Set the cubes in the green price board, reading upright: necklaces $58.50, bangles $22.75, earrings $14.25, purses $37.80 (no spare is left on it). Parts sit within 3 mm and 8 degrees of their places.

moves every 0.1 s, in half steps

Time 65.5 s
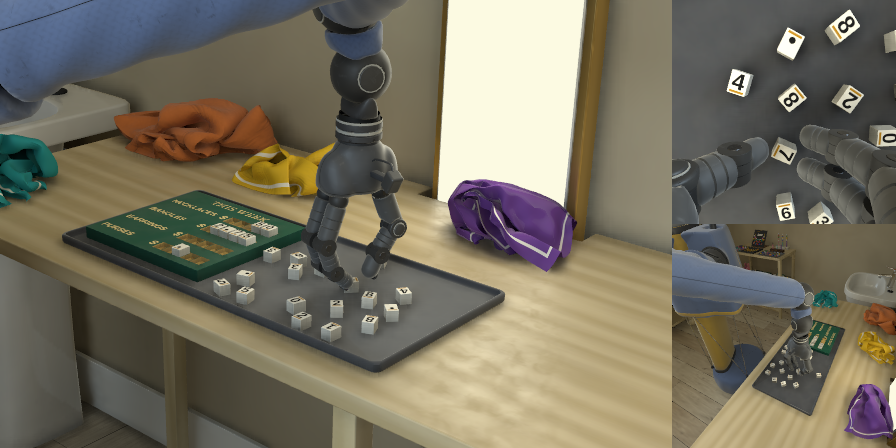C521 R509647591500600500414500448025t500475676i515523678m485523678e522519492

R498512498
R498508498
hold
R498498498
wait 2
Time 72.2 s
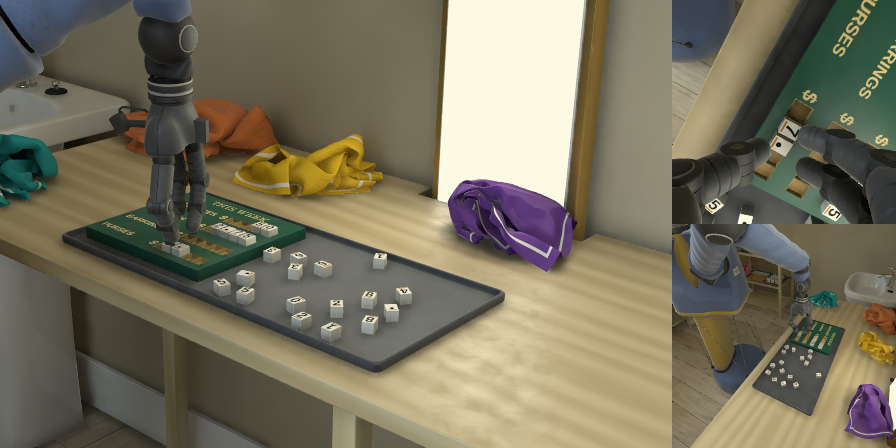C521 R449640611501600501520499598022t500477677i515521678m485522679e509501536

R592494445500474500500
R601496439500470500500
R605496436500468498500
R607498435499468496500e536572375
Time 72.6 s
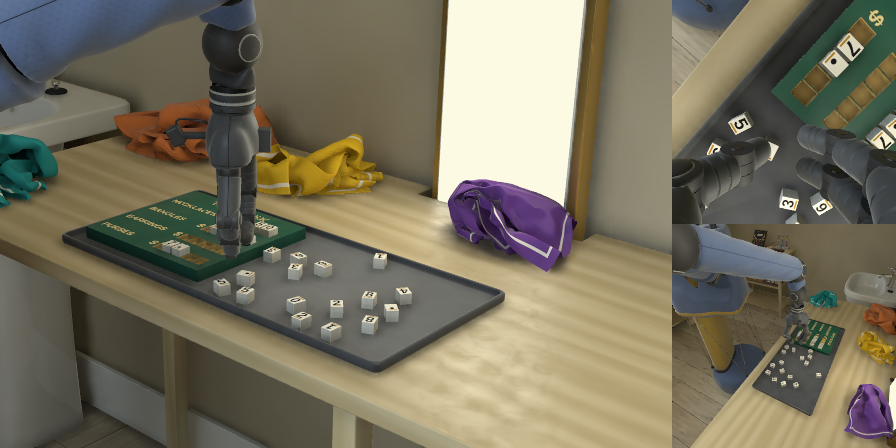C521 R471640598499600502498498600022t500477677i515521678m485522679e519512509

R603498438497468497500e533582382
R596498442497470497500e524584396
R587496448497474497500
R565498461497482497500
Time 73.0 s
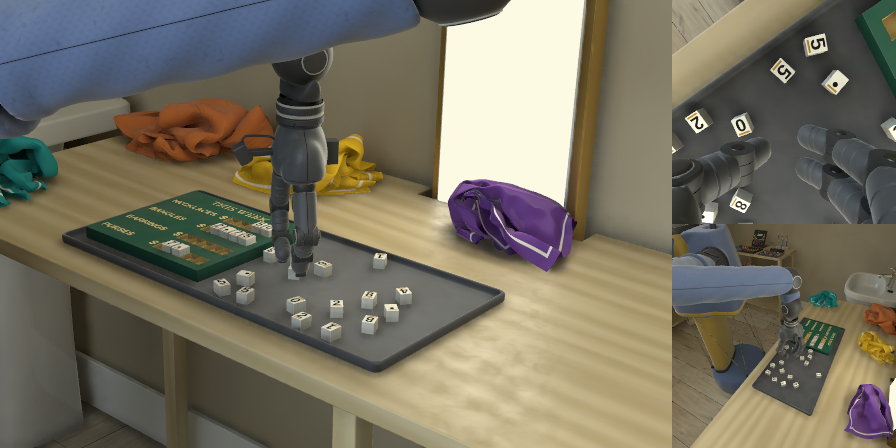C521 R493640586499600501476498597022t500477677i515521678m485522679e525532484

R543498472497486497500
R536500478497488497500
R536500478499490496500e502534471
R536500478500490498500e497514470
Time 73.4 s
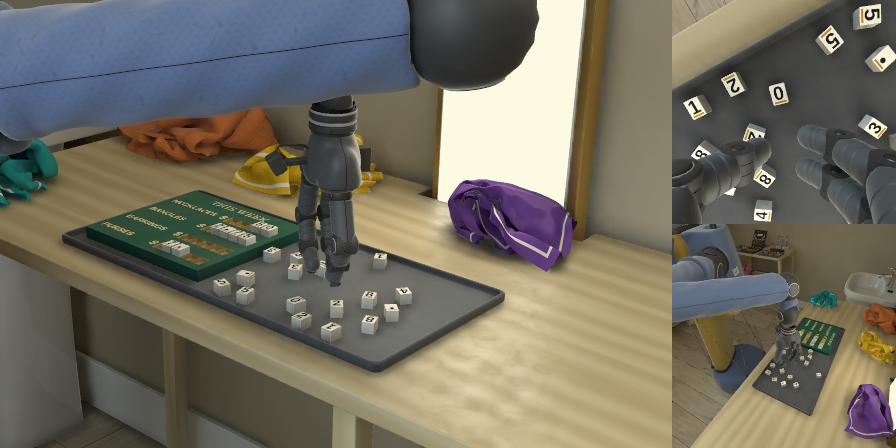C521 R502641581499600501467499594022t500477677i515521678m485522679e526541476

R534498478500490498500e494500473
R536500476498488498500e493492477
R536504476498488498500e491476477
R538504477500488498500e485456481
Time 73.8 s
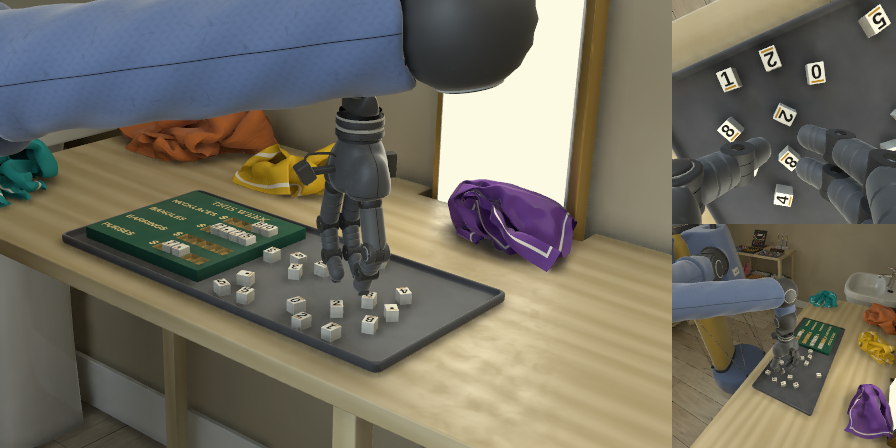C521 R509641576499600500460500592022t500477677i515521678m485522679e524539471

R538504477500490498500e482442484
R538506475500490500500e479434488
R534506478500490500500e481442490
R518502488e490470492
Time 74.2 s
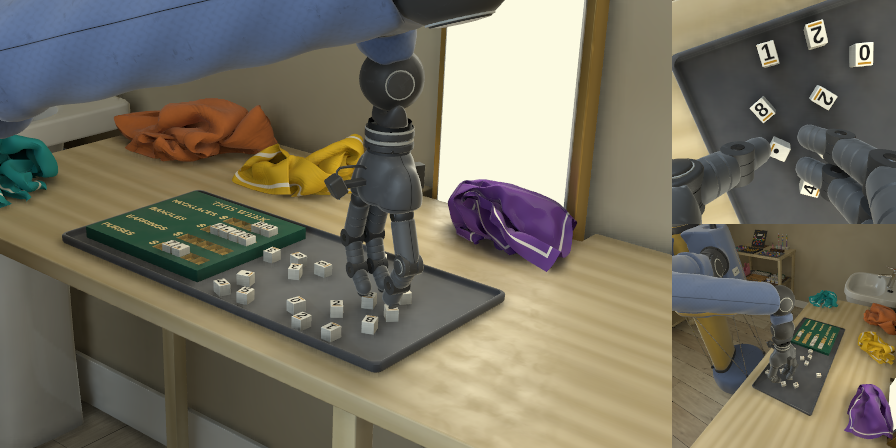C521 R519643571499600500452500588022t500477677i515521678m485522679e520525468

hold
hold
hold
R498502500502500498500e499494504
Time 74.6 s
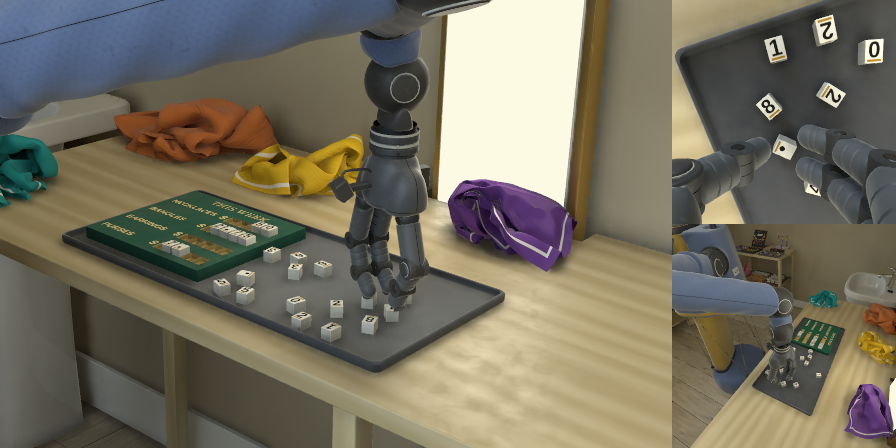C521 R519644571500600500451500587022t500477677i515521678m485522679e520524468

R498508500e497488507
R496514499e498488509
R496518499e498488511
R498514498e500496510
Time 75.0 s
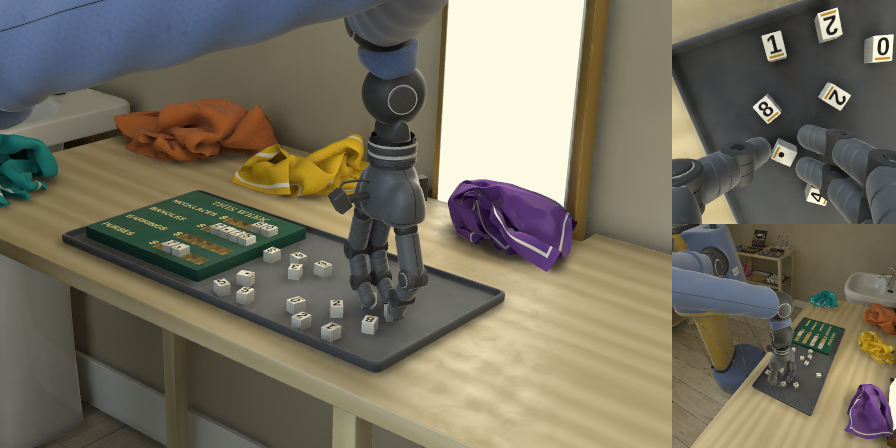C521 R519647571500600500451500587022t500477677i515521678m485522679e519520470

R498508498
hold
hold
R498496500
hold
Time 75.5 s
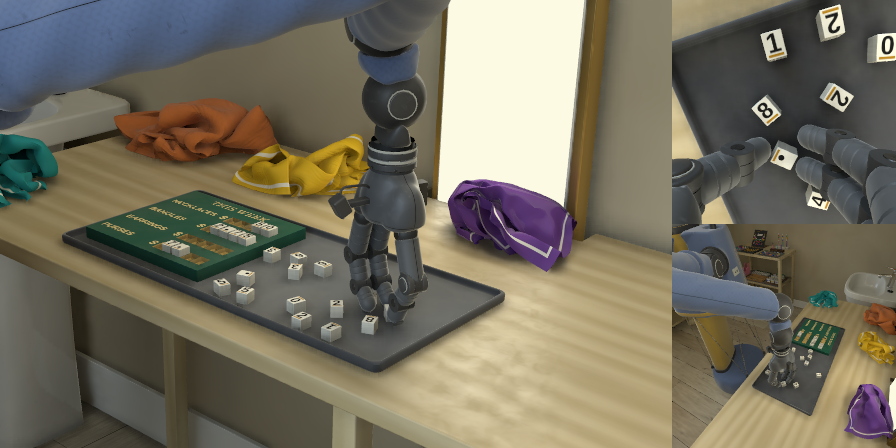C521 R519649571500600500451500587022t500477677i515521678m485522679e519520470

Rt500505500i500496500m500495500
Rt500506500i500495500m500494500
Rt500506500i500495500m500494500
Rt500502499i500499499m500498499
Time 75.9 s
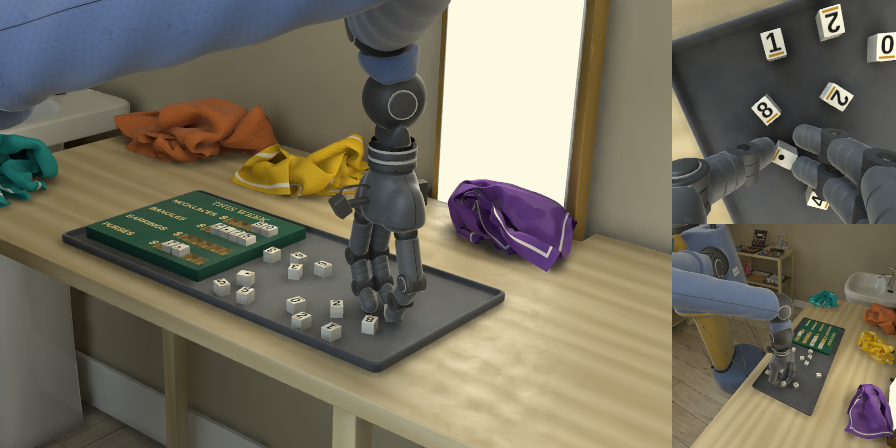C521 R519649571500600500451500587013t500482677i515517678m485518679e519520470

Rt500502498i500499499m500497498
R498494498t500504498i500498499m500495498
R498488498t500504499
R498480498i500498500
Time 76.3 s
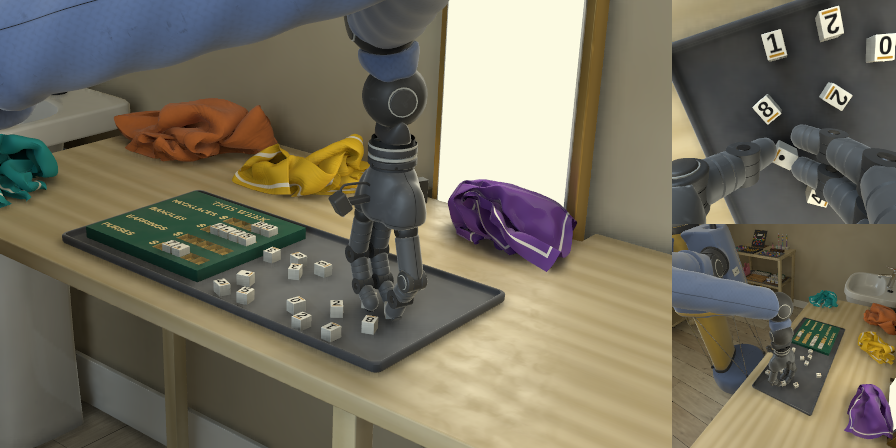C521 R519648571500600500451500587012t500482676i515515677m485518678e519520470

R497472503500502498500
R485468516500506500500
R470468533500510500500
R463478545500514500500e518526533
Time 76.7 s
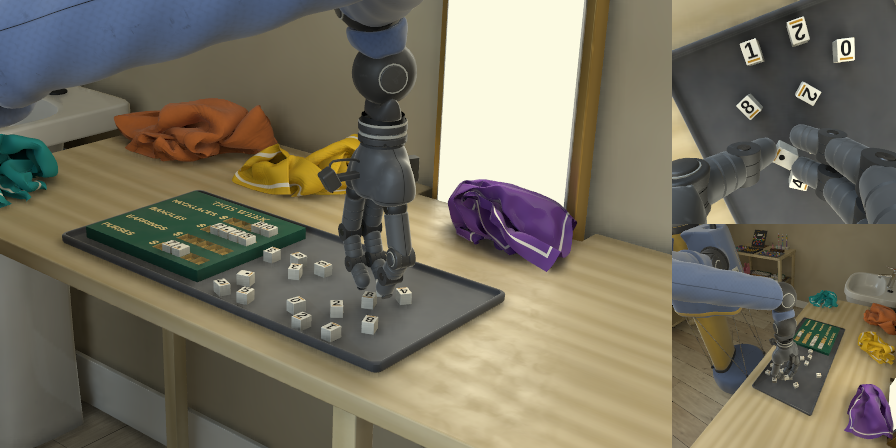C521 R516641576501600500456500590011t500482677i515514677m485518678e519518473

R461486547500518500500e516522546
R462490549500518500500e504484556
R457490555500518500500e486434577
R452492560500520502500e480428584
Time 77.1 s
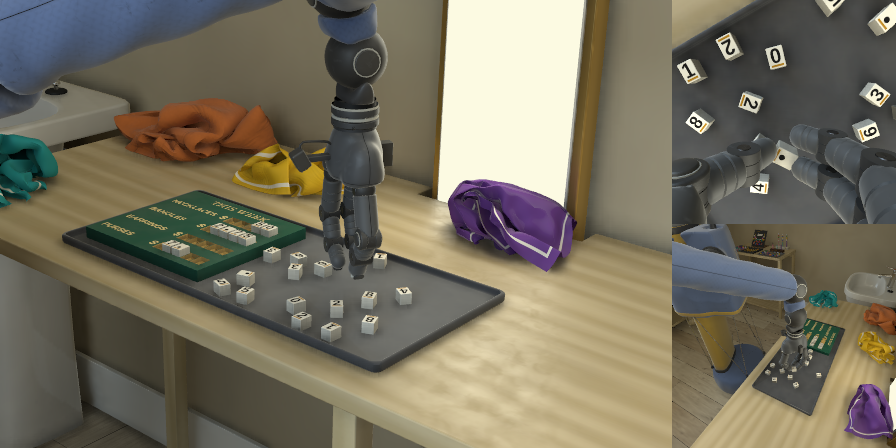C521 R507640587501600499469501595011t500482677i515514677m485518678e519513486

R450494562502522502500e486456577
R447496567502524502500
R443496576502526502500
R435496586502530502500
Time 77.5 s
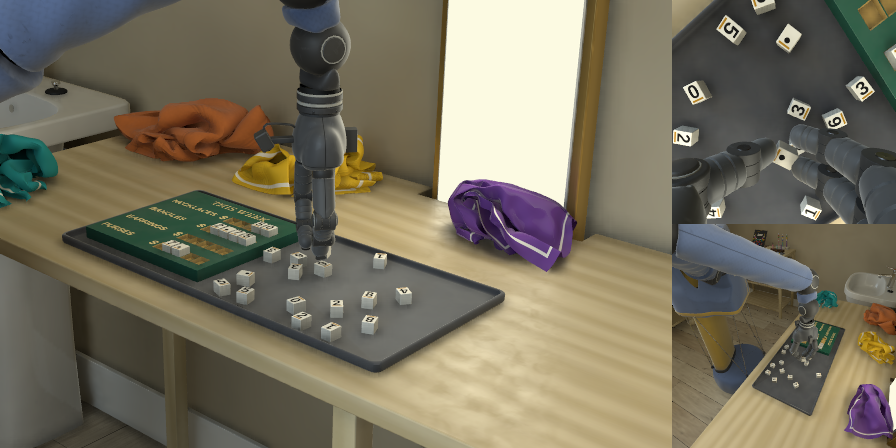C521 R495640603501600499487501599011t500482677i515514677m485518678e515503507

R428494592502532502500
R427494594502532502500
R425496597502532502500
R432498591502530502500e477504597
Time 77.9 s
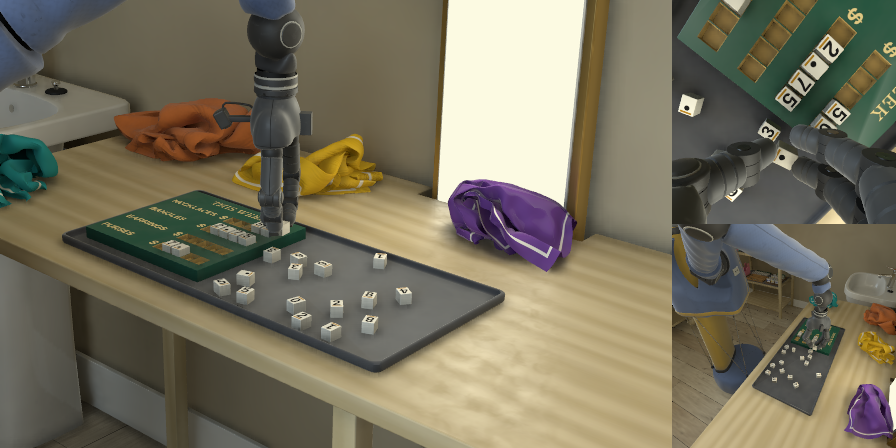C521 R479640624500600499511501599011t500482677i515514677m485518678e509498532

R438500581502528502500e484514584
R451500564502524502500e486514565
R461500546502516500500
R474498528502510500500
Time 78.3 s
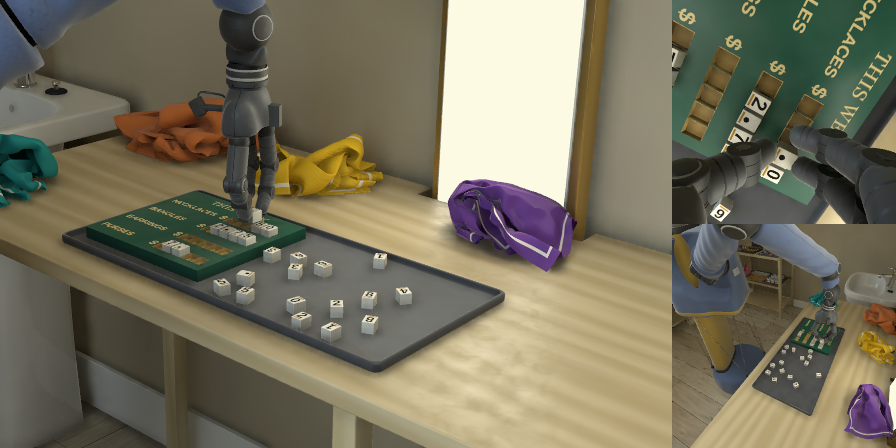C521 R469641637500600499526501596011t500482677i515514677m485518678e504499548

R488496513
hold
R500498498502500502500
hold
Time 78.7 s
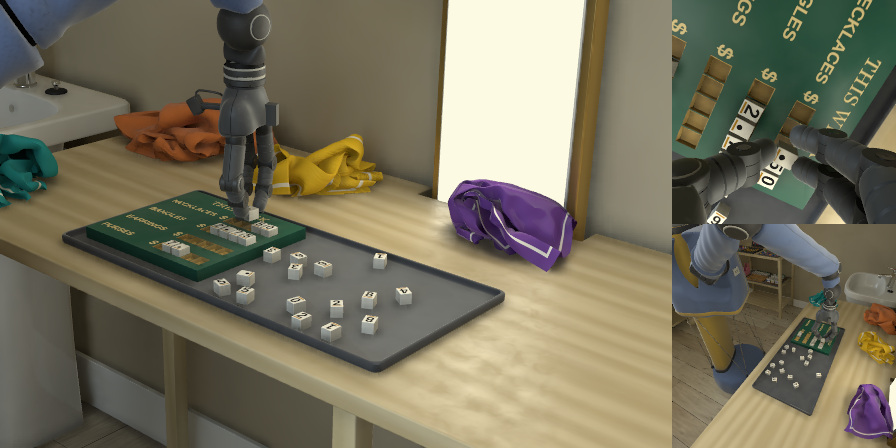C521 R469641638500600500528500596011t500482677i515514677m485518678e503499549

hold
R496502499
R496508499500498498500
R498510498
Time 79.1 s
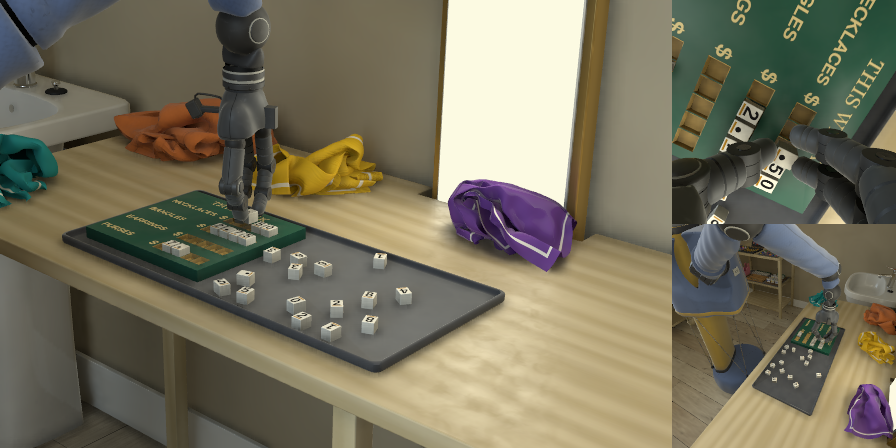C521 R469643638500600500527500596011t500482677i515514677m485518678e503499550

R498510498
R498510498
R498508498
hold
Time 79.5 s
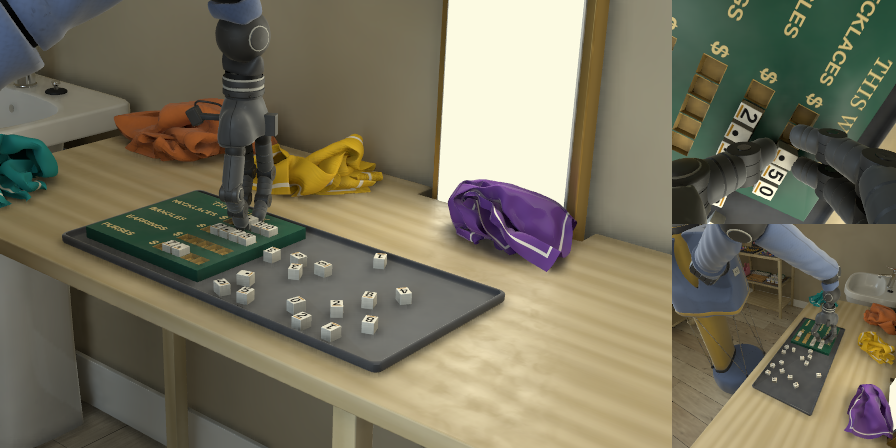C521 R469645638500600500527500596011t500482677i515514677m485518678e503500551

R498498498
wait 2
Rt500502499m500497499
Rt500501500m500499500
Rt500499500i500501500m500501500
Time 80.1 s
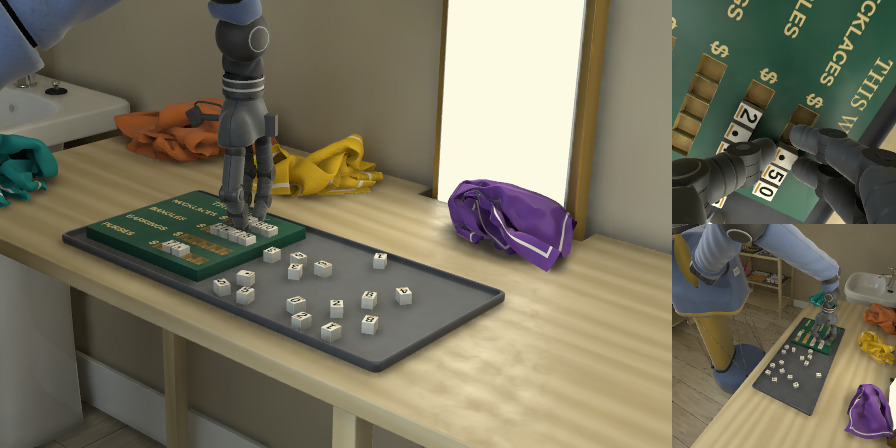C521 R469645638500600500527500596011t500482677i515514677m485518679e503501551

Rt500498500i500503500m500502500
Rt500496500i500504500m500503500
Rt500496500i500505500m500504500
Rm500502500
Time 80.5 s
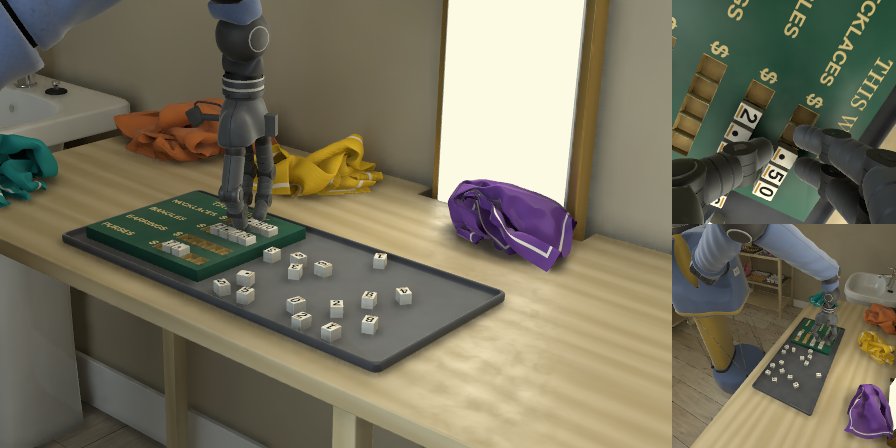C521 R469645638500600500527500596018t500478677i515518677m485521679e503501551

Ri500503501
hold
R498492498
R498486498i500501500
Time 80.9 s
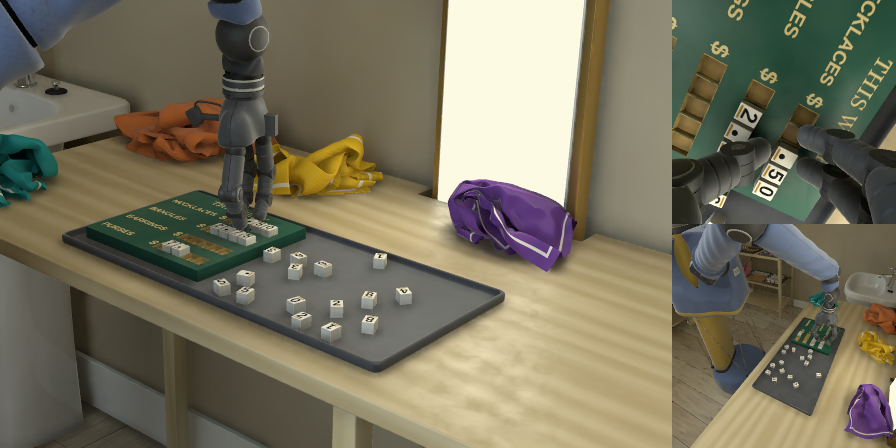C521 R469645638500600500527500596022t500477677i515521678m485522679e503500551

R498478498
R499474496
R508478482500502500500
R518486463500506500500m500499499
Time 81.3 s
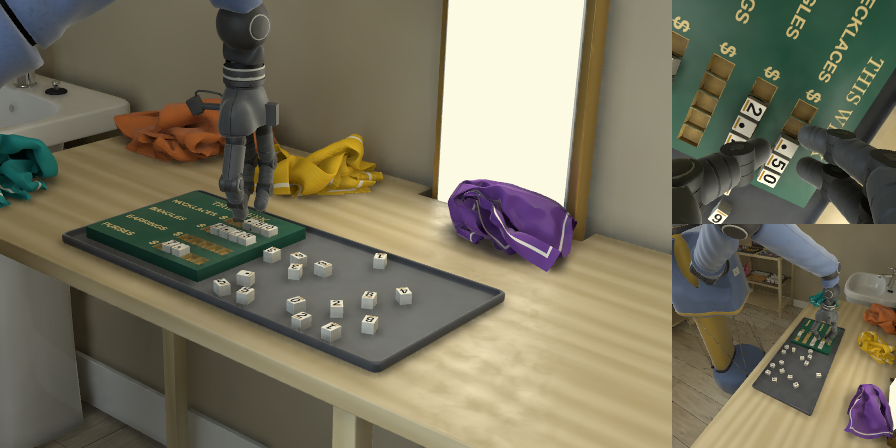C521 R470641636500600500527500596022t500477677i515521678m485522679e504498547

R532492442500508500500
R543494425500510500500
R550494413500514500500
R553496406500516500500
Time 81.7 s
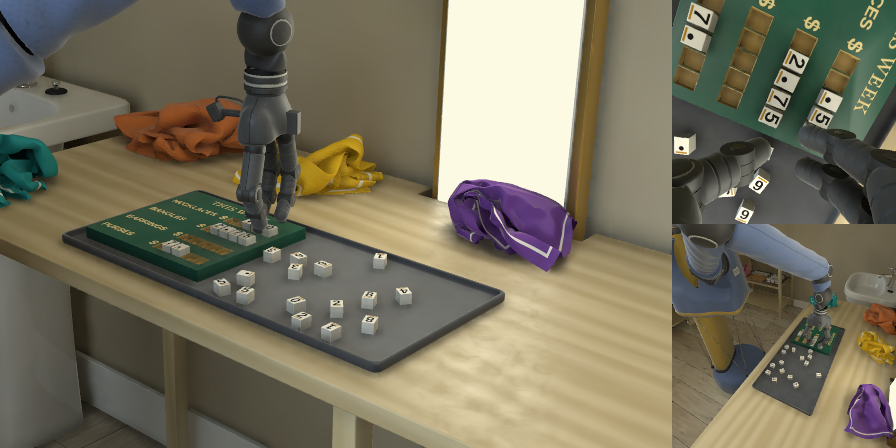C521 R477640624500600501533499594021t500477677i515521678m485521678e511502529

R554496404498514498500
R554496404498514498500e535548390
R552496411498514498500e533556390
R548498413498512498500
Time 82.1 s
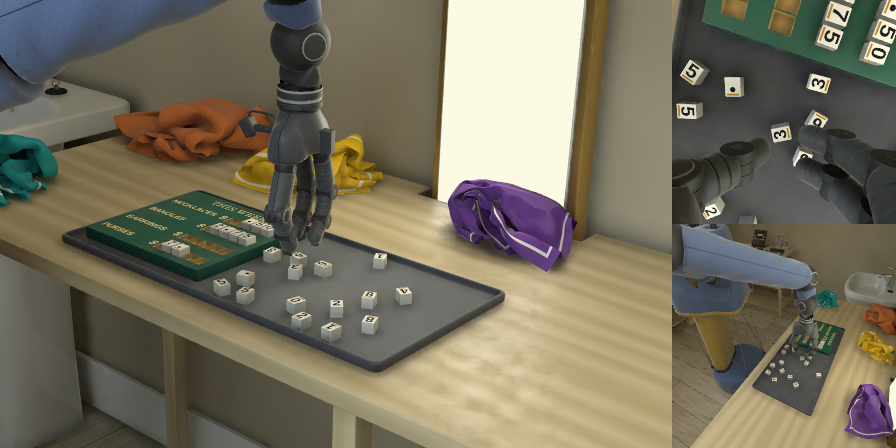C521 R491640601499600501545499589021t500477677i515521678m485521678e519512503

R543498425498510498500
R535498437498510498500
R531498444498510498500
R530496448498508498500
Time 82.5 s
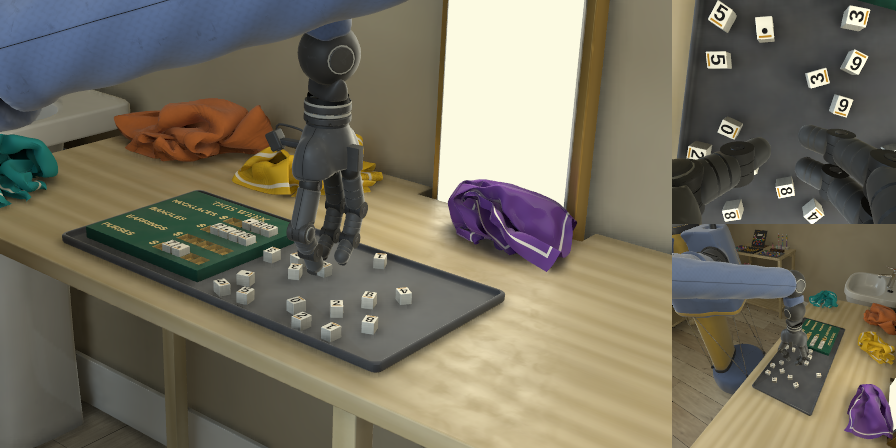C521 R500640587499600501552499586021t500477677i515521678m485521678e523525484

R526498453498506498500
R522498460498506498500e502532461
R520500463498506498500e495504466
R519498465e490488465
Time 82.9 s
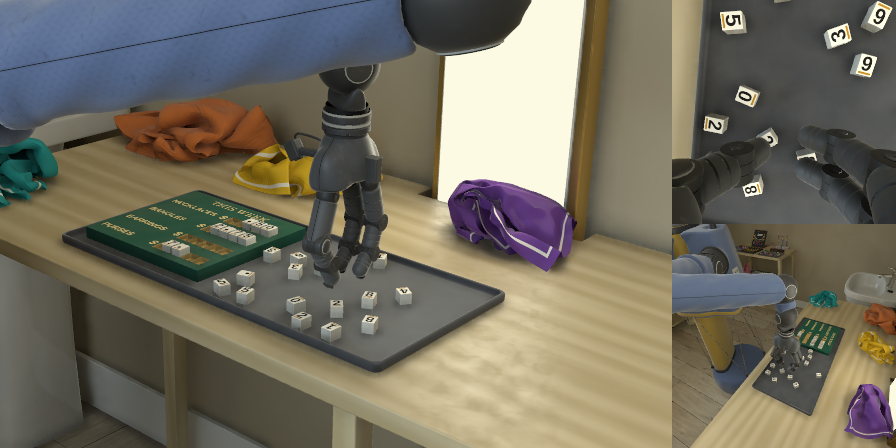C521 R505640578499600501555500583021t500477677i515521678m485521678e524532473

R520500463500506498500e484472465
R528504449500508498500e471440463
R536508439500508498500e461412462
R533508444500508500500e466432465
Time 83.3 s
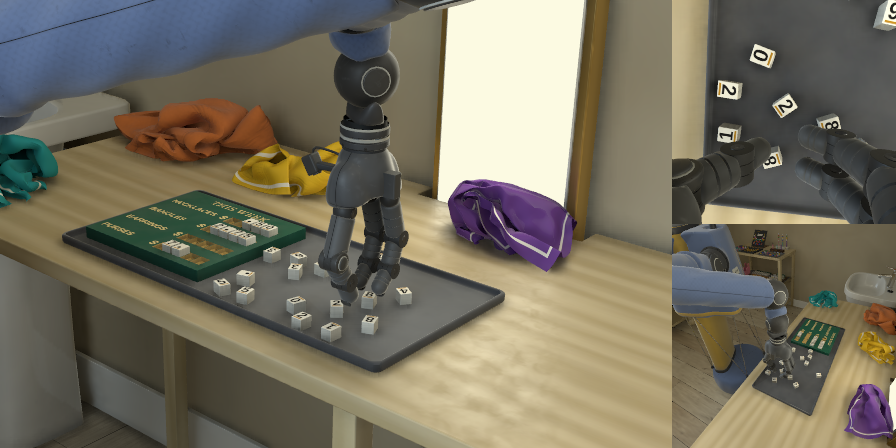C521 R512642567500600500559500580021t500477677i515521678m485521678e518520465

R523506458500508500500e478464474
R511504477e491490486
hold
hold
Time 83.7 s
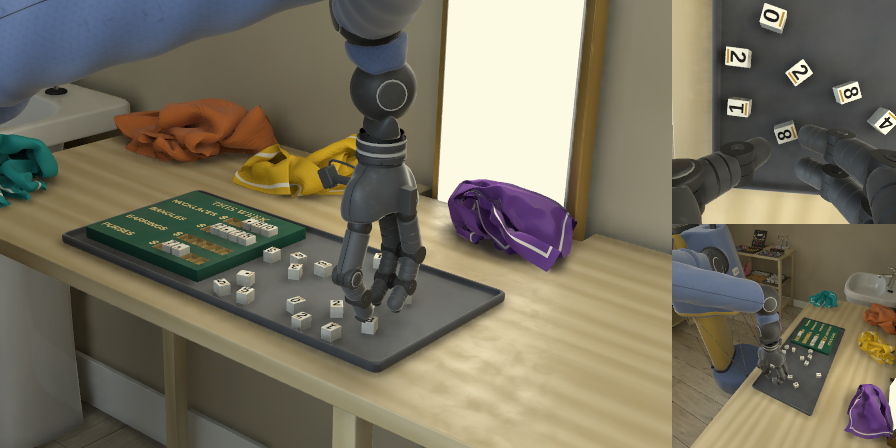C521 R515644561500600500562500578021t500477677i515521678m485521678e514515461

hold
hold
hold
R498504498t500498500i500502500m500503500
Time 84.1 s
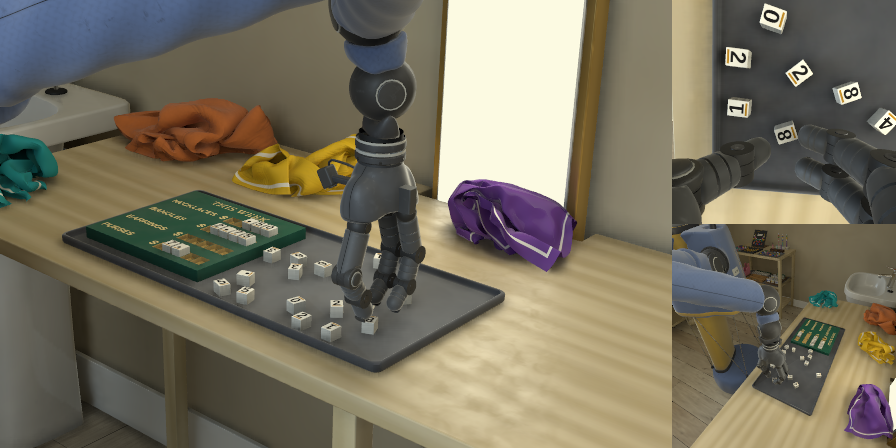C521 R515644561500600500562500578022t500477677i515521678m485521678e514515461

R500512500
R500516500i500502500m500502500
R498518498
R496514499
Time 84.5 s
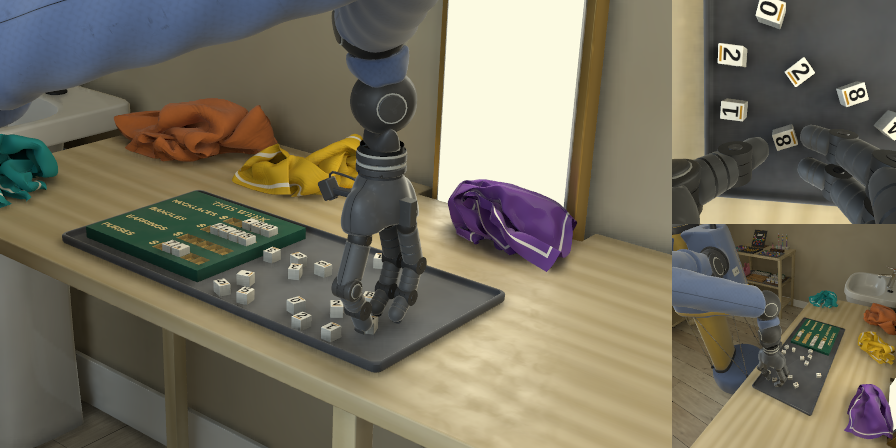C521 R515647562500600500562500578025t500475677i515523678m485523678e516517462

R498508498500500498500
hold
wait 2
Rt500506500i500495500m500495500
hold
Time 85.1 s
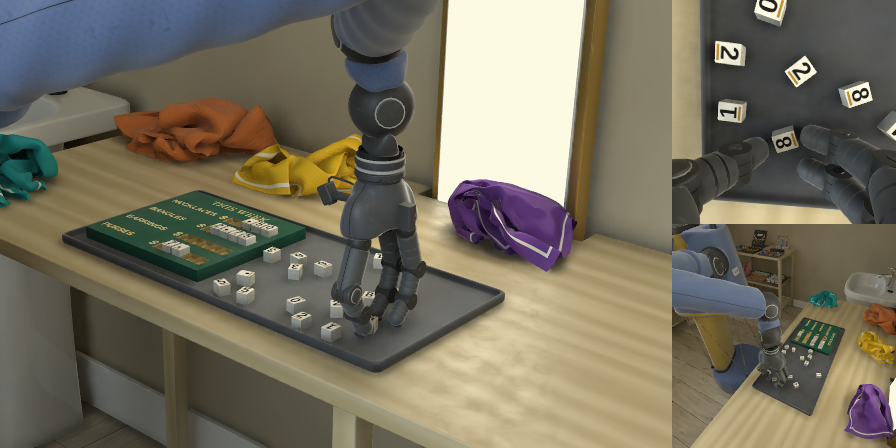C521 R515649561500600500562500578024t500476677i515523678m485523678e516518463

Rt500506500i500495500
Rt500505500i500495500m500495500
Ri500495500m500495500
Rt500503498i500498499m500499499
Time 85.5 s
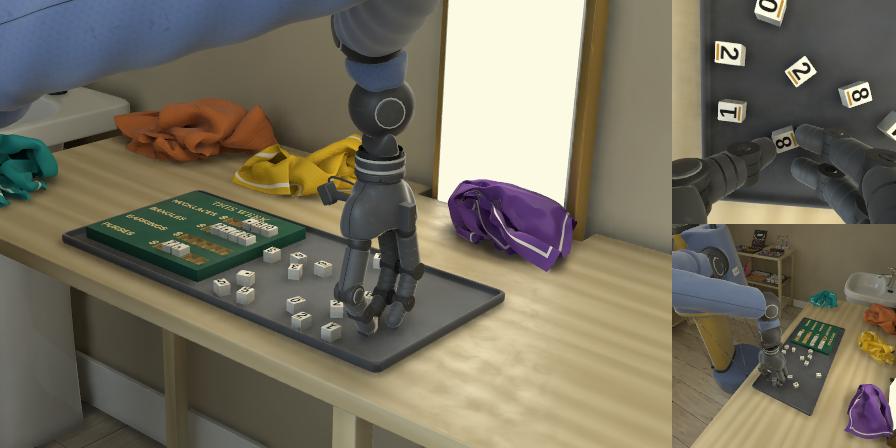C521 R515649561500600500562500578014t500482677i515518679m485517678e516518463

hold
R498492498m500502500
R496484499t500501500
R496474501
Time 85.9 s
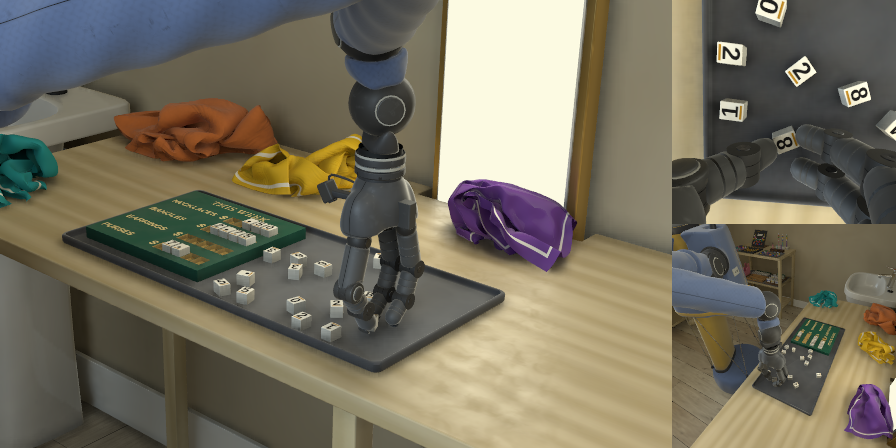C521 R515648561500600500562500578013t500483676i515519678m485517677e516517462

R492468510500490500500
R483466526500474500500
R474472539500462500500
R469484546500456500500
